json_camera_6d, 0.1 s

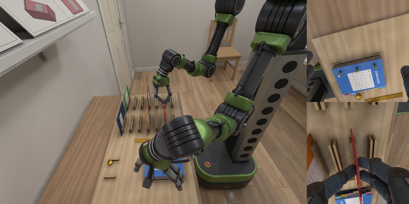R 61 -4 856, 17 93 32, 98 -15 -9, 0, tips 0 -9 145, 12 7 146, -12 7 147. L 13 235 492, 8 77 63, -94 -16 31, 126, tips 0 75 145, 12 -74 147, -12 -74 147. Base. Camera 1452, -7 -78 -62
{"right": {"position": [0.061, -0.004, 0.856], "rotation": [0.035, -0.327, 0.944, 0.984, -0.154, -0.090], "gripper": 0.000, "thumb": [0.000, -0.009, 0.145], "index": [0.012, 0.007, 0.146], "middle": [-0.012, 0.007, 0.147]}, "left": {"position": [0.013, 0.235, 0.492], "rotation": [-0.343, 0.614, -0.711, -0.936, -0.163, 0.311], "gripper": 0.126, "thumb": [0.000, 0.075, 0.145], "index": [0.012, -0.074, 0.147], "middle": [-0.012, -0.074, 0.147]}, "base": [0.000, 0.000, 0.000]}

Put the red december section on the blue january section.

{"right": {"position": [0.059, -0.039, 0.825], "rotation": [0.083, -0.296, 0.951, 0.977, -0.162, -0.136], "gripper": 0.000, "thumb": [0.000, 0.009, 0.134], "index": [0.012, -0.007, 0.139], "middle": [-0.012, -0.008, 0.139]}, "left": {"position": [0.013, 0.235, 0.492], "rotation": [-0.343, 0.614, -0.711, -0.936, -0.163, 0.311], "gripper": 0.126, "thumb": [0.000, 0.075, 0.145], "index": [0.012, -0.074, 0.147], "middle": [-0.012, -0.074, 0.147]}, "base": [0.000, 0.000, 0.000]}
